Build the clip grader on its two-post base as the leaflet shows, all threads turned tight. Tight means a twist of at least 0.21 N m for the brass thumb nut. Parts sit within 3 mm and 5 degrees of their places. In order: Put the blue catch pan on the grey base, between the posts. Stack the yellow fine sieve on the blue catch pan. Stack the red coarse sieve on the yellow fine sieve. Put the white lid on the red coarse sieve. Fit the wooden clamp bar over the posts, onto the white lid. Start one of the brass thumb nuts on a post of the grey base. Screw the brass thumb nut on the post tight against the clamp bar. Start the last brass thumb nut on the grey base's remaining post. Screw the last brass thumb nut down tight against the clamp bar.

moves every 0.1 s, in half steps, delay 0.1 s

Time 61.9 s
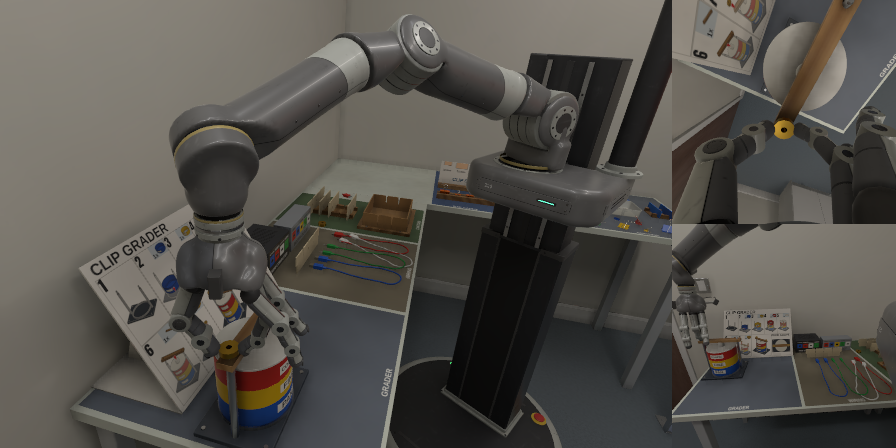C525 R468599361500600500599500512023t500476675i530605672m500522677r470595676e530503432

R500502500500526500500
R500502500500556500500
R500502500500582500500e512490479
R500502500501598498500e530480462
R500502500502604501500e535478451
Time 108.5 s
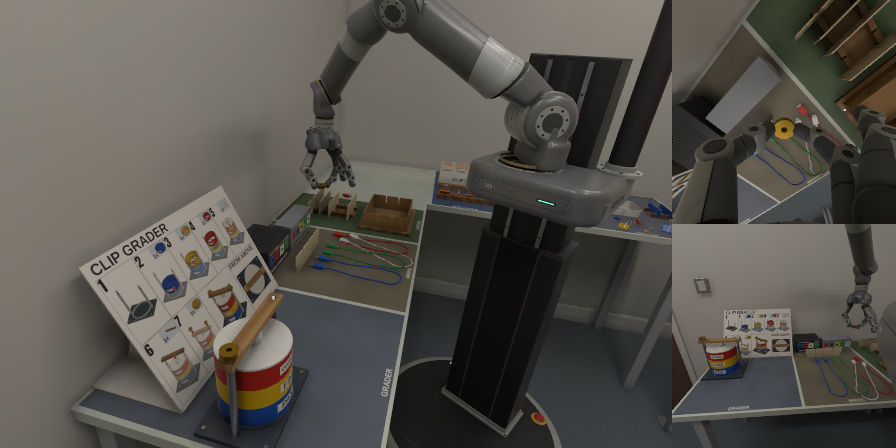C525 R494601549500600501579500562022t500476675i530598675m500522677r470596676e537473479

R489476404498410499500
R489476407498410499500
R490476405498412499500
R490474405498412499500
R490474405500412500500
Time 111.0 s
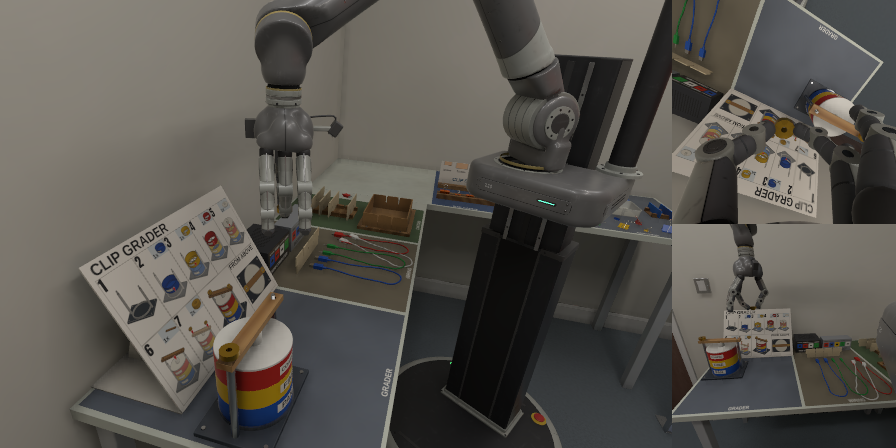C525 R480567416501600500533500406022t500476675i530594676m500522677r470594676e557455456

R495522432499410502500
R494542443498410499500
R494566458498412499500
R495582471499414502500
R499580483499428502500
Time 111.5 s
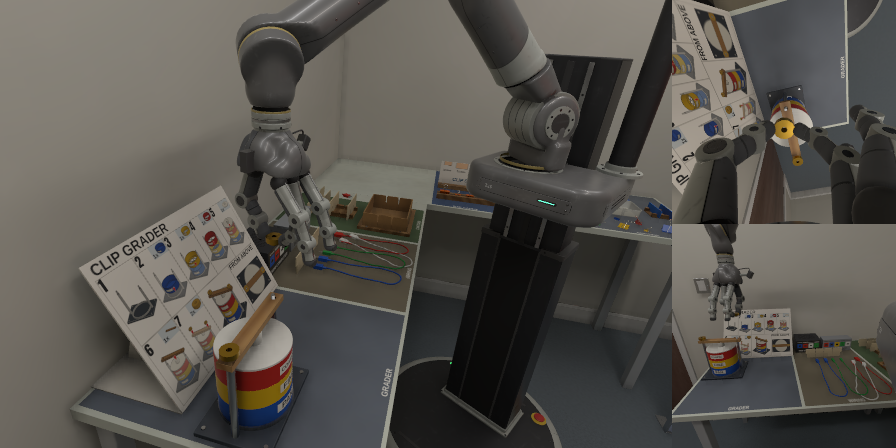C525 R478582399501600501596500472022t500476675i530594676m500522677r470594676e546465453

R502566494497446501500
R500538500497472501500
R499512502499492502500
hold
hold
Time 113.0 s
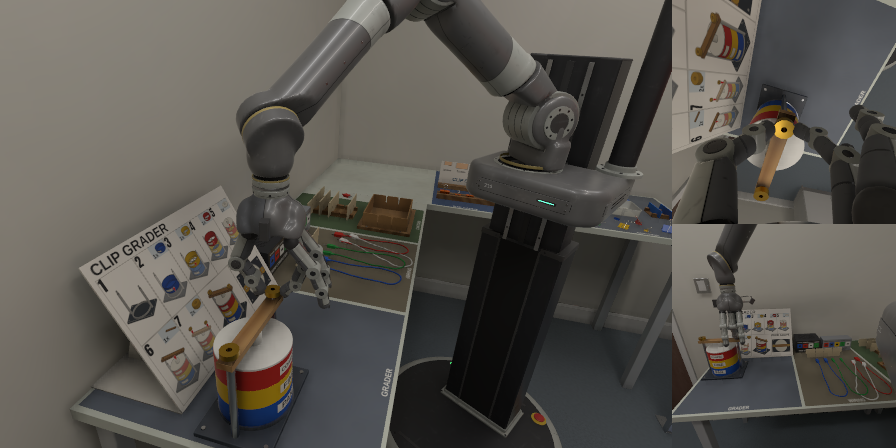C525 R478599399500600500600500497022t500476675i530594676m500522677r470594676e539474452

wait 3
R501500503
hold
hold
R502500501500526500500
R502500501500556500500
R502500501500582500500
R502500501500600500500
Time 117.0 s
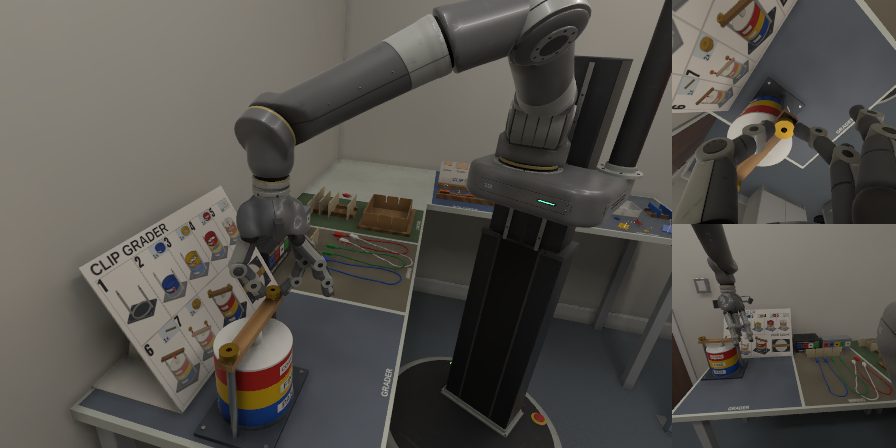C525 R478599399500600500594500533022t500476675i530594676m500522677r470594676e567488399

R501500503500496500500t500507498m500488496
R501500503500494500500t500502499m500496499
R499502502500488500500t500499500m500501500
R500500500500476500500t500498500m500502500
R500500500500452500500t500497500m500503500
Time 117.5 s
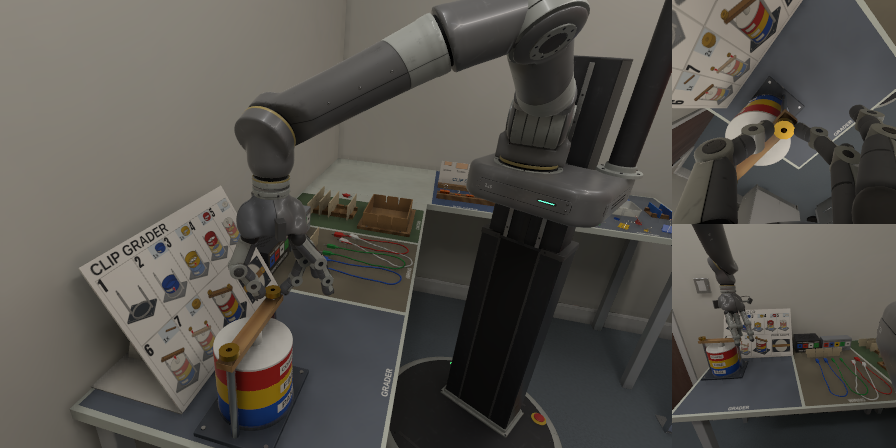C525 R478599399500600500590500543026t500474675i530594676m500524678r470594676e566487400

R500500500500428500500t500498500
R500500500500408500500i500504498r500504498
R501498498500394500500
R500498500500388500500t500499500i500512494m500501500r500512494
R500498500500388500500i500518490r500514492
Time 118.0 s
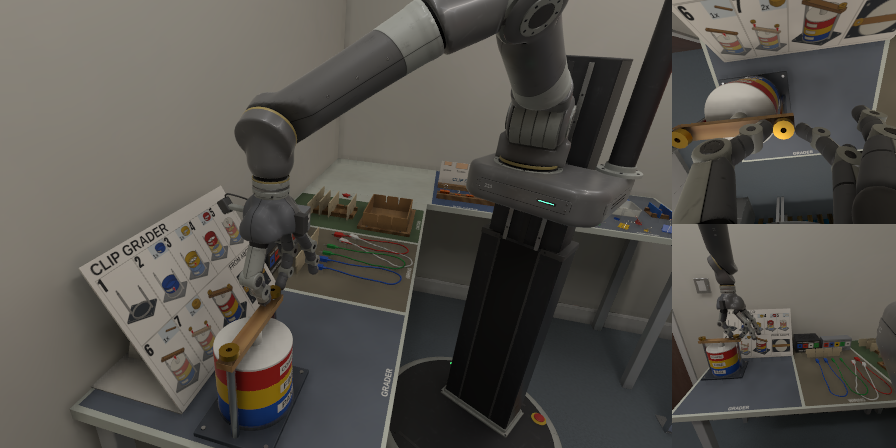C525 R478599399500600500522500598030t500472676i530599674m500526678r470599673e562480409

R500498500500388500500r500519489
R501498498500388500500t500499500i500512492r500515491
R502500501500390500500i500510493m500501500r500512492
R502500501498390499500i500509493r500507495
R500498500498388499500i500507495r500504496
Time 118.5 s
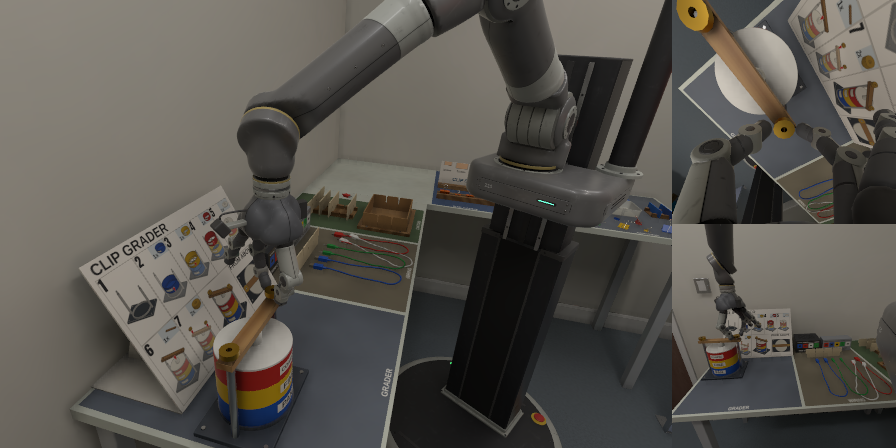C525 R478599399500600500424500565032t500471676i530620661m500527678r470622660e556474420

R498498499500388500500i500504497r500503497
R500500500500388500500i500502498r500503497
R502500501500388500500i500501499r500503497
R501498503500390500500
R500498500500390500500i500504496r500503497
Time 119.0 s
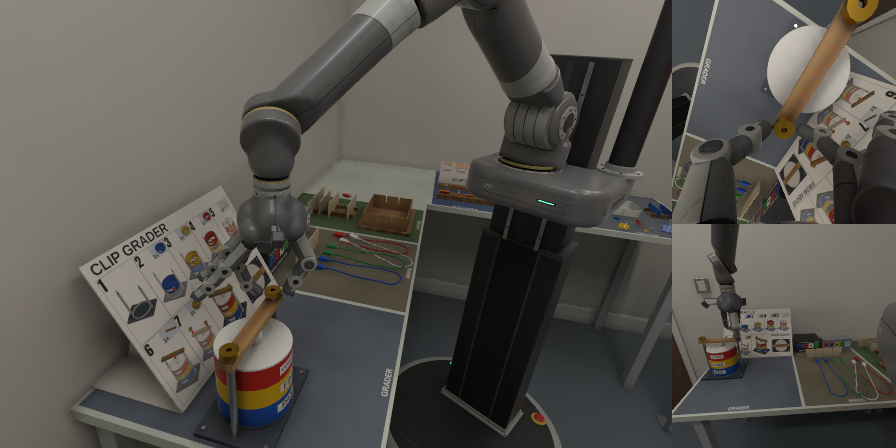C525 R478599399500600500408500462033t500471676i530622659m500527678r470620661e551471430

R500500500501388498500i500504497r500503497
R500500500501388498500r500503497
R500500500500390500500i500502498
R500500500500390500500r500503497
R502500501500390500500r500503497
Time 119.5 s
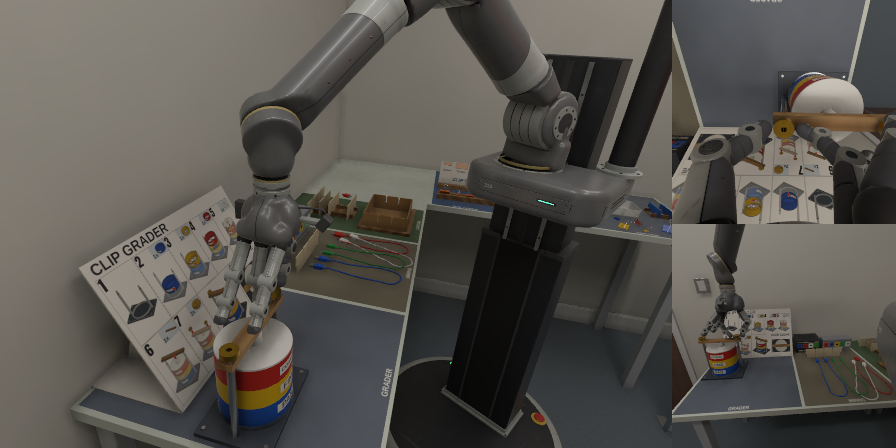C525 R478599398500600500491500400033t500471676i530625656m500527678r470617663e546471440

R500500500500394500500
R500500500500394500500
R500500500501394498500
R500500500501394498500r500506495
R500500500498394499500
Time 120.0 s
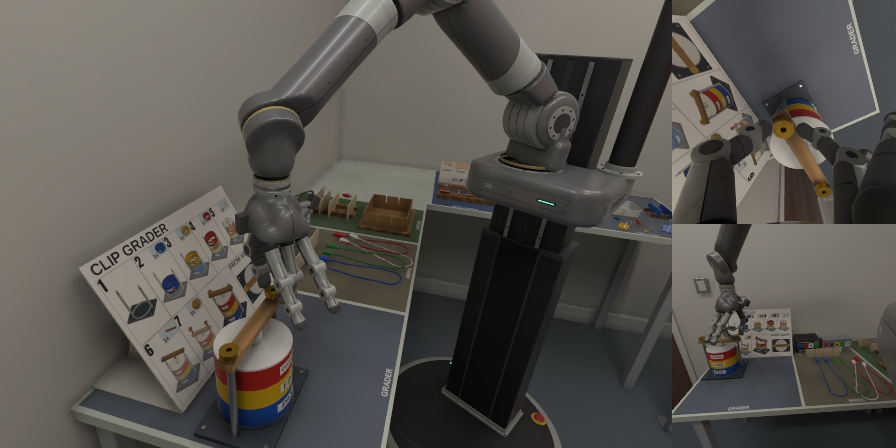C525 R478599398500600501582500442033t500471676i530625657m500527678r470616665e541472448

R502500501498406499500
R502500501500424500500r500505496
R500500500500452500500r500505496
R498500499500482500500r500505496
Rr500504496
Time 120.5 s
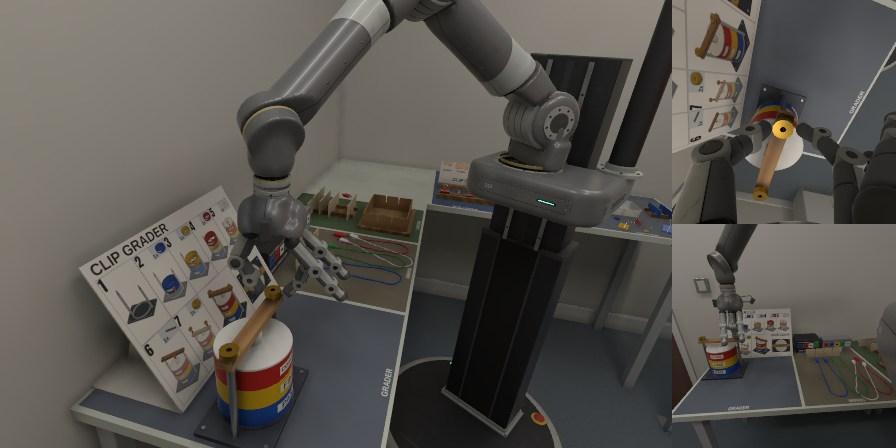C525 R478599399500600500600500499033t500471676i530625657m500527678r470622659e539474453

hold
Rt500501500m500499500
Rt500504500m500496500
R502500501500502500500
R502500501500506500500t500504500m500496500
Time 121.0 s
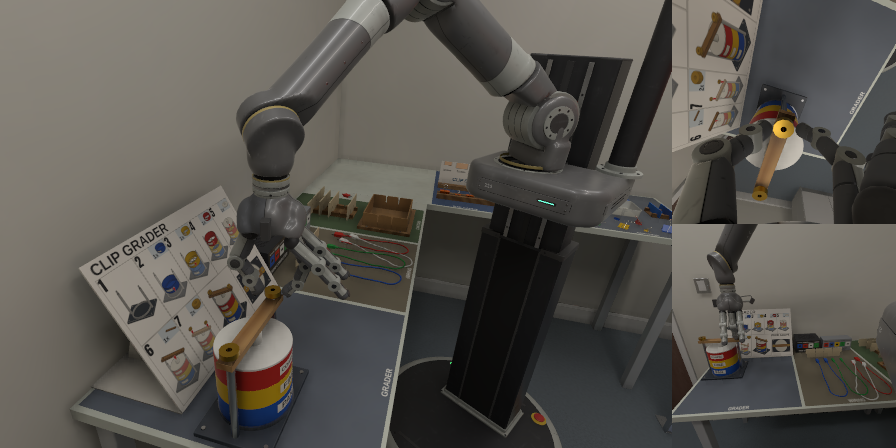C525 R478599399500600500600500498028t500473676i530625657m500525678r470624657e539474453

R500500500500510500500t500499500m500496500
R501500498500524500500t500501500m500500501
R500500500500544500500t500504499i500498502m500495498r500498502
R500500500500570500500t500508497i500493506m500489496r500494505
R500500500500592500500t500511497m500485495r500493506
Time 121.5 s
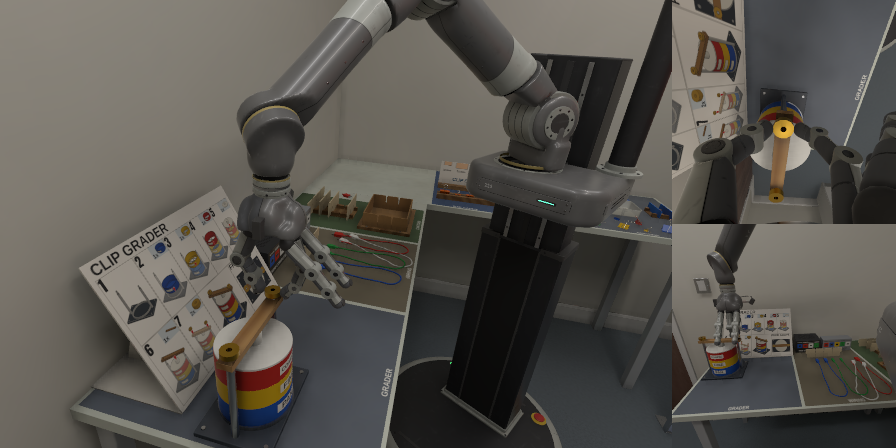C525 R478599399500600500593500462025t500474675i530623658m500522678r470623659e540473450

R500500500500602500500t500509497i500493506r500492506
R500500500500606500500i500492506r500492506
R500500500500608500500t500509498i500492506r500492506
R500500500500608500500i500492506r500492505
R500500500500606500500i500492505r500492505
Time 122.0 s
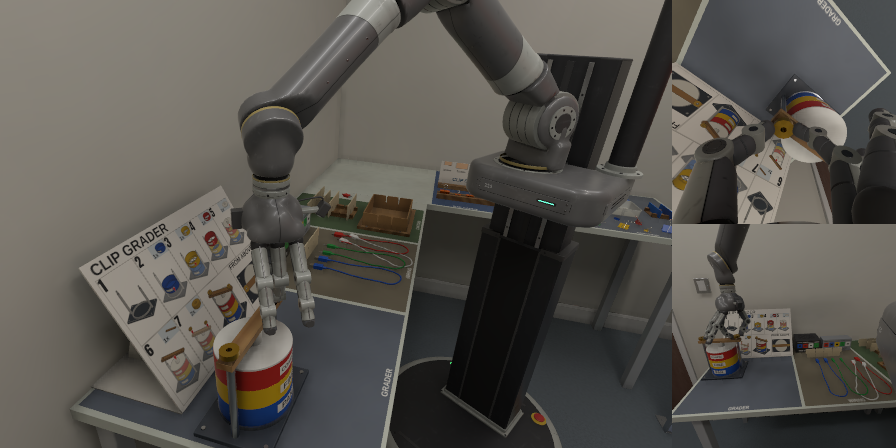C525 R478599398500600500516500401023t500476675i530612668m500522677r470611668e544471442

R500500500500606500500i500493505r500492505
R500500500500606500500i500496502r500492505
R500500500500606500500i500497502r500492505
R502500501500606500500t500508497i500501499r500493503
R502502501500606500500
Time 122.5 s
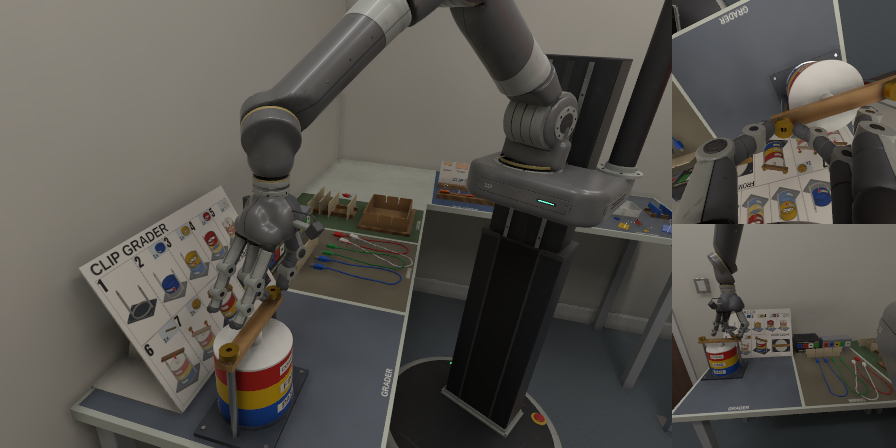C525 R478599398500600500423500436023t500476676i530602674m500522678r470599675e549471433

R500502500500606500500
R500500500501606498500m500486495r500498501
R502500501501606498500
R502502501500606500500
R502500501500606500500
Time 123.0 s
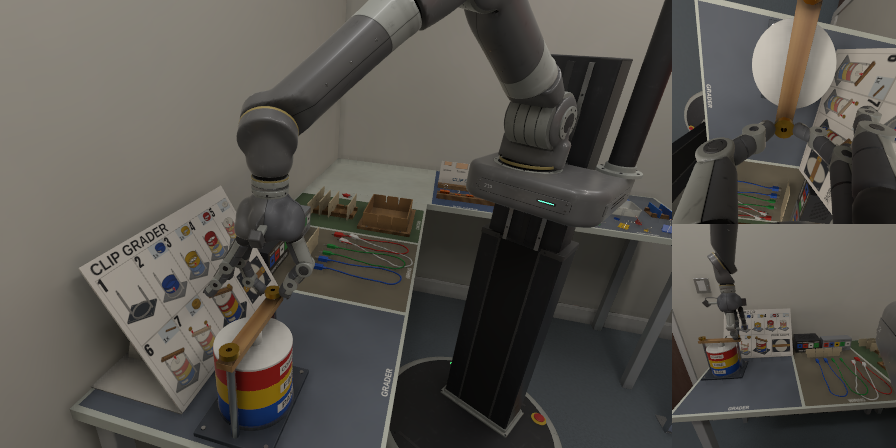C525 R478599398500600500406500534022t500476675i530603674m500522678r470595676e554473424

R502500501500606500500
R502502501502606501500
R502500501502606501500
R502500501500606500500
R502502501500606500500
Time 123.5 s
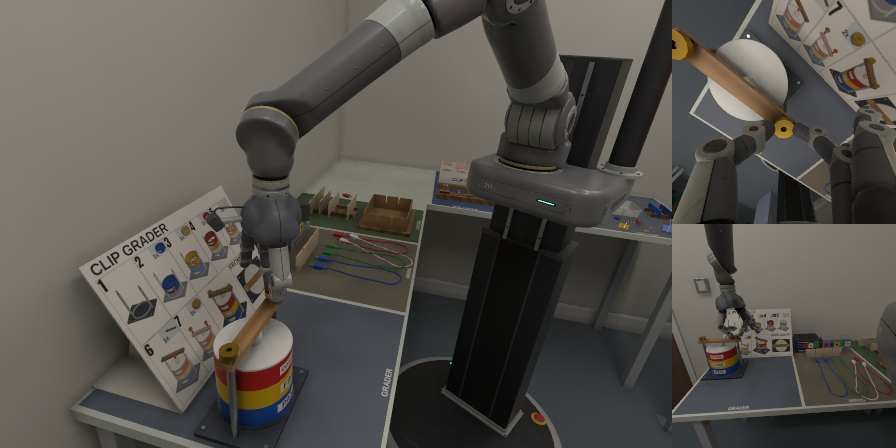C525 R478599399500600500492500600022t500476675i530603674m500522678r470595676e559476414

R502502501500606500500
R502502501500606500500
R502500501500606500500
R503500499501606498500
R501502498501594498500
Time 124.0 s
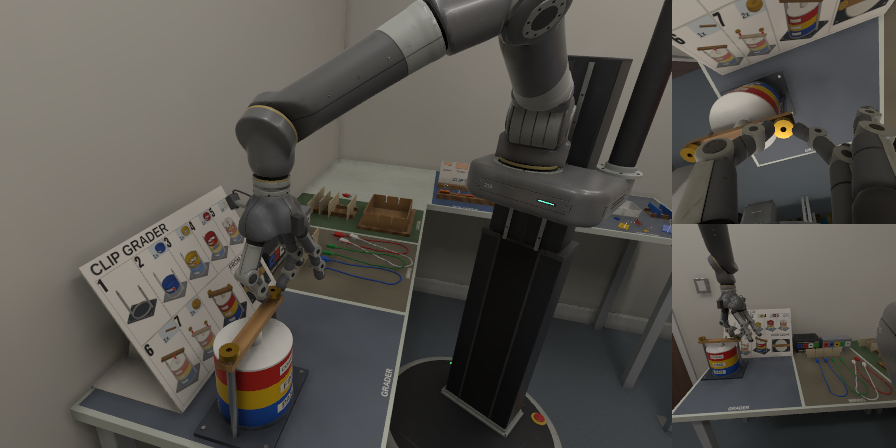C525 R478599399500600499575500566022t500475676i530603674m500521677r470595676e565483404

R500500500502574501500
R500500500502544501500
R500502500500516500500
R500500500
R500500500500500500500
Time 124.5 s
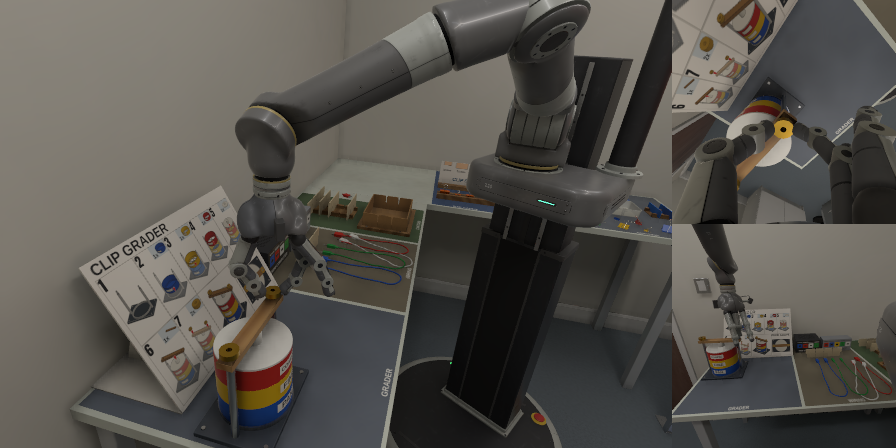C525 R478599399500600500594500534022t500475675i530603674m500521677r470595676e567487400

hold
Rm500489496
Rt500504499i500502499m500495498
R500500500500498500500t500499500i500501500m500501500
R500500500500490500500t500498500m500501500
R500500500500480500500t500497500m500502500
R500500500500460500500t500497500i500499501m500502500
R502500501500436500500i500501499m500502500r500504498
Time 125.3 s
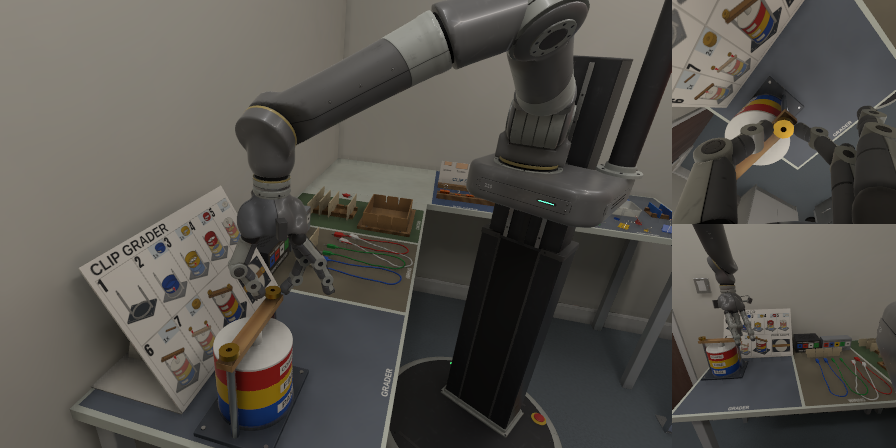C525 R478599399500600500589500545028t500473676i530603673m500524678r470595676e566485402

R501500503500414500500i500502499m500502500
R500500500500398500500
R498498499500390500500i500508495r500509495
R500498500500388500500i500510493m500501500r500515491
R500498500500388500500i500512491r500516490
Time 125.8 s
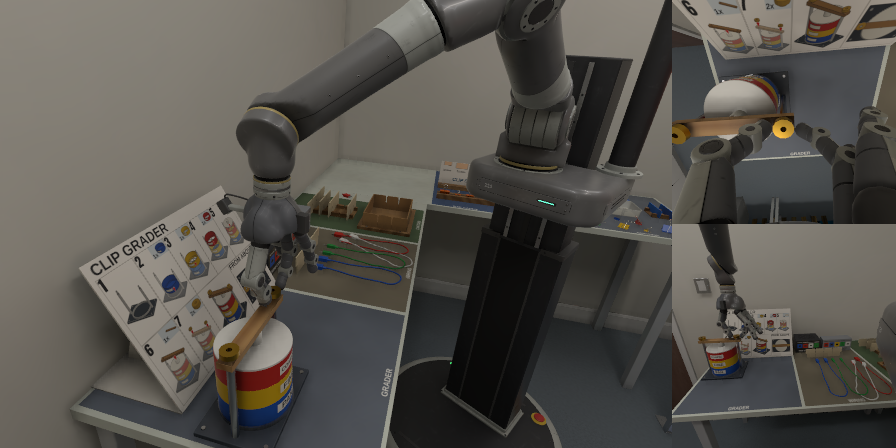C525 R478599399500600500518500598031t500471676i530608670m500526678r470602673e561478411

R500500500500388500500i500507495r500514490
R500500500500388500500i500505496m500501500r500511492
R500500500500390500500i500505496r500508494
R499500502501390498500i500506495r500506496
R500498500501388498500i500507494r500504497
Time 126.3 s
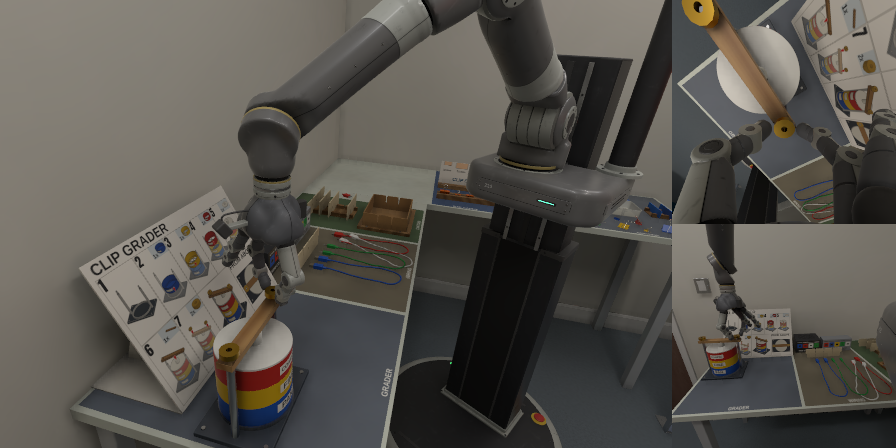C525 R478599399500600500421499561033t500471676i530618663m500527678r470621660e555473422

R500498500498388499500
R502500501498388499500
R500500500500388500500i500502498r500501499
R500500500500390500500r500502498
R500500500500390500500
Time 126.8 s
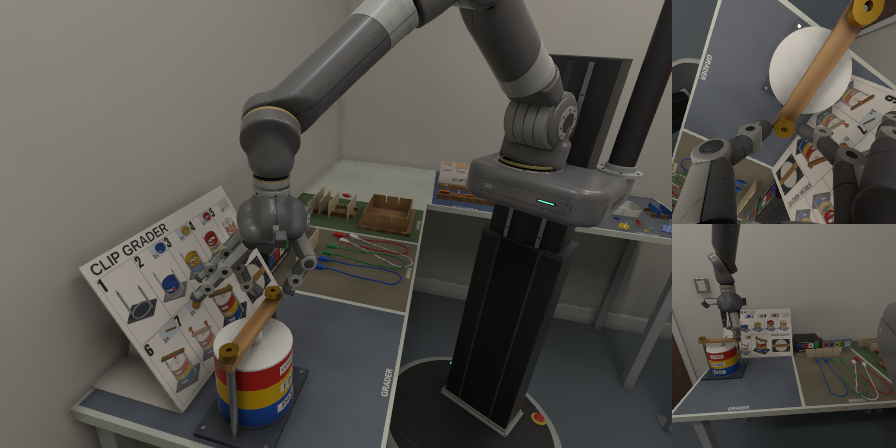C525 R478599398500600500410500457033t500471676i530624658m500527678r470623659e550471432

R502500501500390500500i500502498
R502500501500388500500
R500500500500388500500r500503497
R500500500501390498500
R500500500501392498500
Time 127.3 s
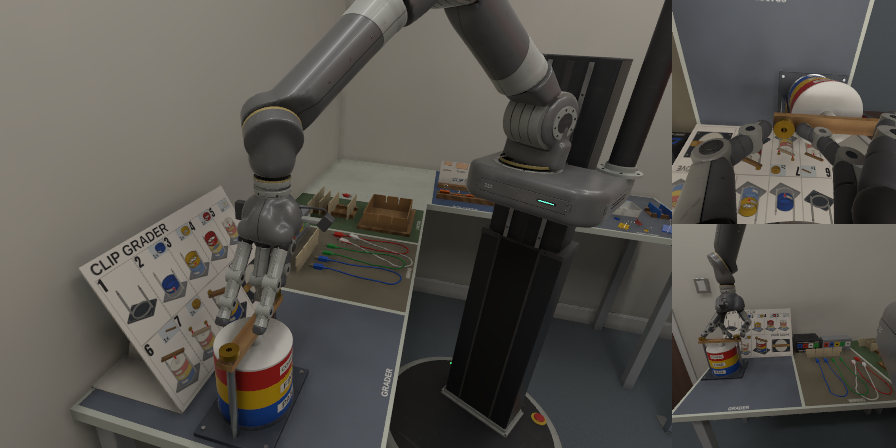C525 R478599399500600500506500400033t500471676i530623659m500527678r470623659e545471442

R500500500500394500500
R500500500500394500500
R500500500500394500500
R500500500500394500500
R500500500500402500500
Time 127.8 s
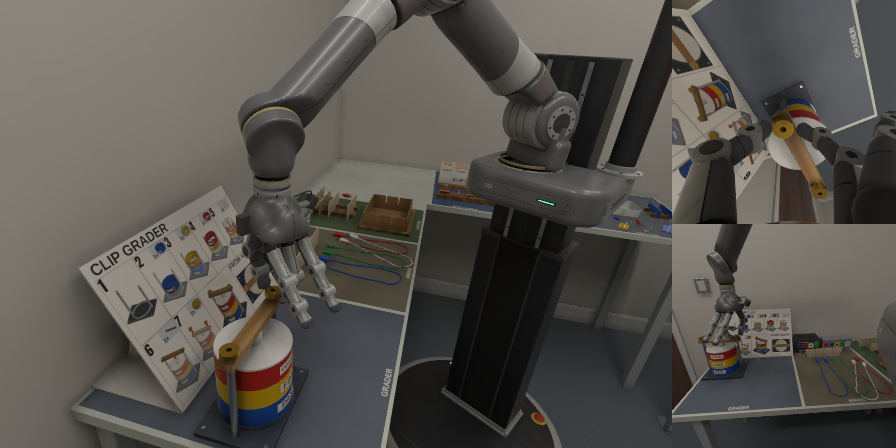C525 R478599399500600500589501455033t500471676i530623659m500527678r470622659e540473450

R500500500498418499500
R500500500498444499500
R500500500500474500500
hold
hold
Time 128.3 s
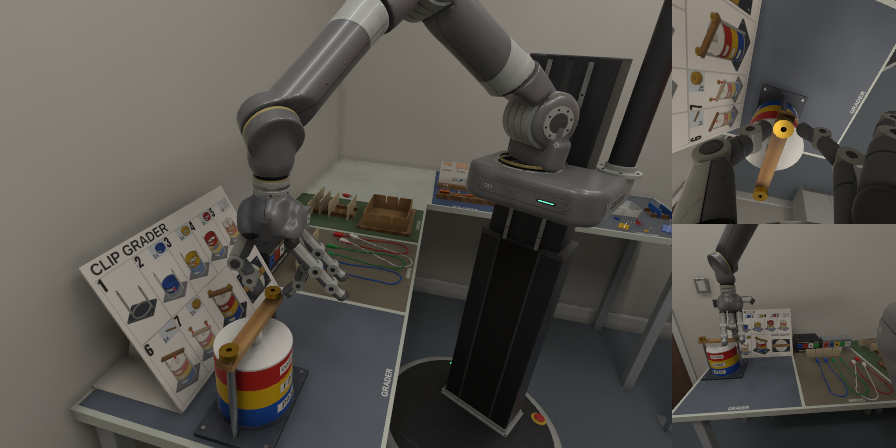C525 R478599399500600500600500499033t500471676i530623659m500527678r470622659e538474453

hold
R499500502500502500500t500504500i500502498m500496500r500502498
R500500500500504500500
R500500500500506500500t500504500m500496500
R500500500500512500500t500499500m500496500
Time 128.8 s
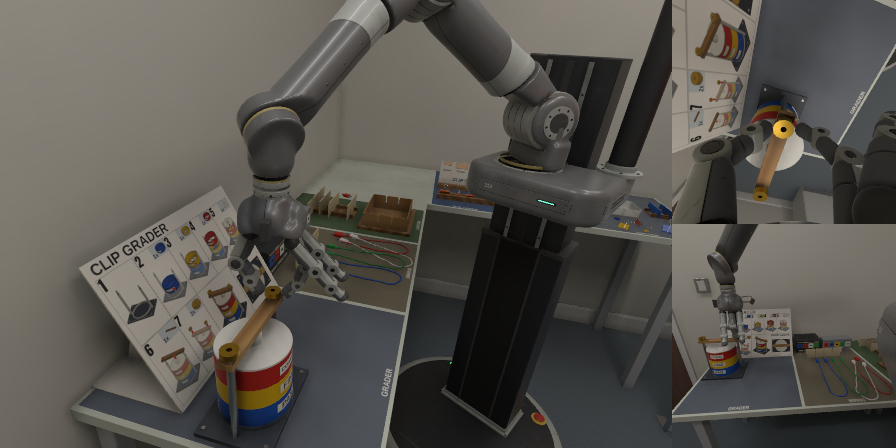C525 R478599399500600500600500496028t500473676i530622659m500524678r470622660e538474453

R502500501500530500500t500501500m500499500
R502500501500552500500t500504499i500501499m500494498r500502498
R501500498500578500500t500509497i500497502m500489496r500498502
R499500497500596500500t500510497i500493505m500486495r500494505
R500500500500604500500i500492506m500488496r500492506
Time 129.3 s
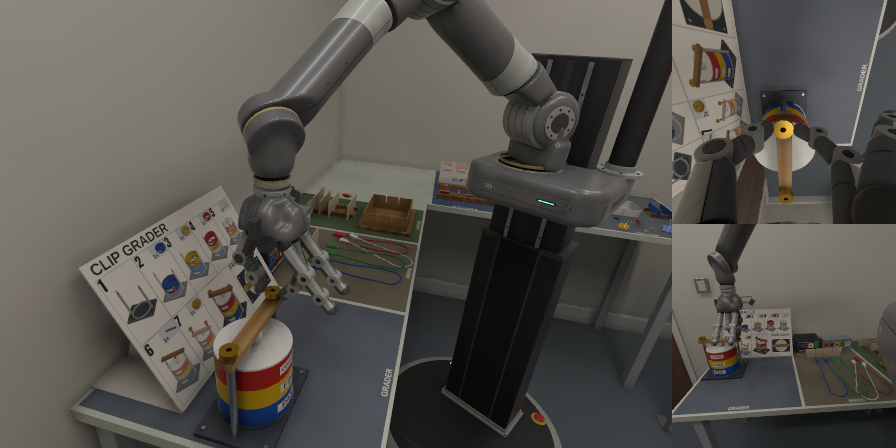C525 R478599399500600500586500448023t500475675i530618663m500522677r470620662e541473449

R500498500500606500500t500509497i500495504m500488496r500491506
R500498500500606500500i500498501r500493505
R500500500500606500500r500492505
R500500500500608500500i500499500r500492505
R500498500500608500500i500495503m500487496
